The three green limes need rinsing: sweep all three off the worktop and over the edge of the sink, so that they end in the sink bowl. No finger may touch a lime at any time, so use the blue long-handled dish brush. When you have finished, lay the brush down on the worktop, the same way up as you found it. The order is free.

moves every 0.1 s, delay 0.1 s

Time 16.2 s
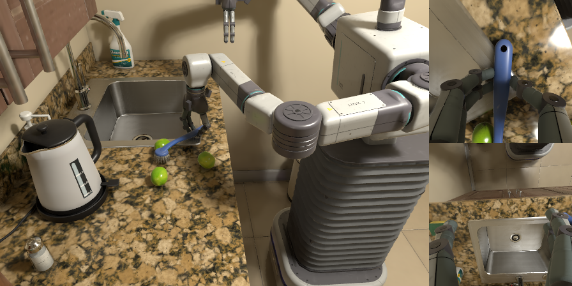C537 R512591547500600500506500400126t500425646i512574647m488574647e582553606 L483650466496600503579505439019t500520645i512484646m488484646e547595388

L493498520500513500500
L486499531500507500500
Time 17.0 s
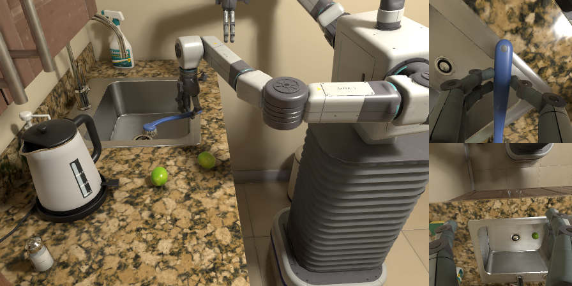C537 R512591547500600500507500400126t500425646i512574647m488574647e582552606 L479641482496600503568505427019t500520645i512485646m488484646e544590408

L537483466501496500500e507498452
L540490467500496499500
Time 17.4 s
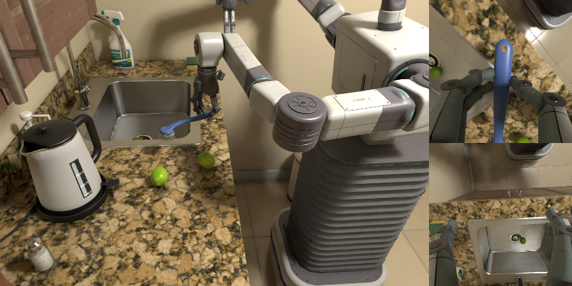C537 R512591546500600500507500400126t500425646i512574647m488574647e582553606 L494635468495600504572506431019t500520645i512485646m488484646e547589386

L543499465500496500500
L544500465499495499500
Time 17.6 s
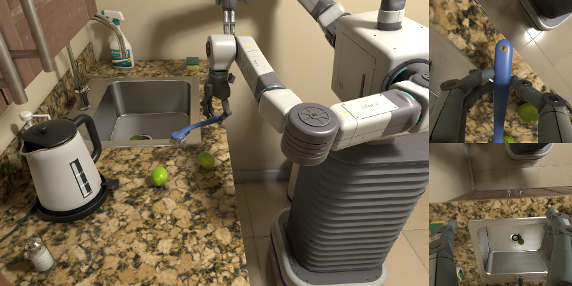C537 R512591547500600500506500400126t500425646i512574647m488574647e582553606 L503635461494600504574507433019t500520645i512485646m488484646e550590376

L541499467499495499500e521500464
L539499469500496499500e522499466
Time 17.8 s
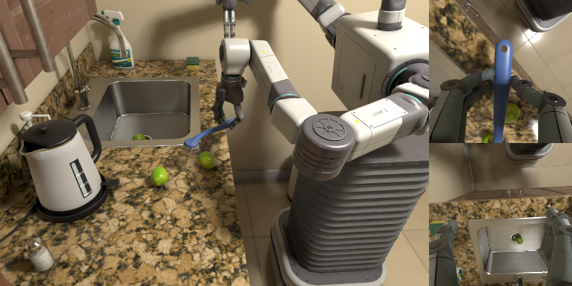C537 R512591546500600500507500400126t500425646i512574647m488574647e582553606 L512635454495600503577506436019t500520645i512485646m488484646e555591367

L531499475500497499500e519500474
L521500483e513501484
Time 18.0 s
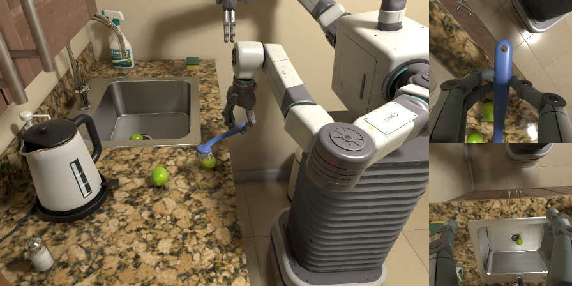C537 R512591546500600500507500400126t500425646i512574647m488574647e582553606 L520635448495600504578506438019t500520645i512485646m488485646e560590359

L511499491
hold
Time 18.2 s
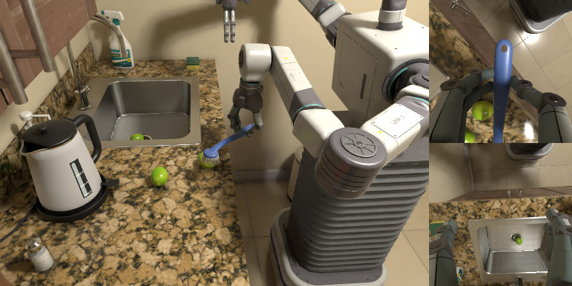C537 R512591546500600500506500400126t500425646i512574647m488574647e582552606 L524635444495600503579506439019t500520645i512485646m488484646e564590354

hold
hold
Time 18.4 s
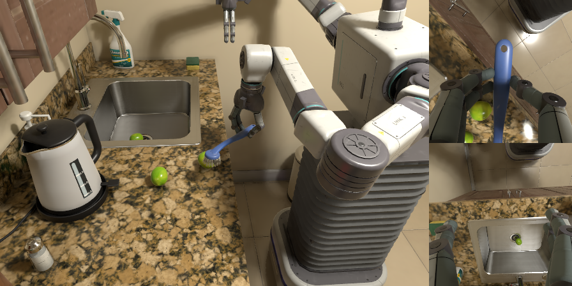C537 R512591546500600500507500400126t500425646i512574647m488574647e582552606 L524635444495600503579506439019t500520645i512485646m488484646e564590354

hold
hold
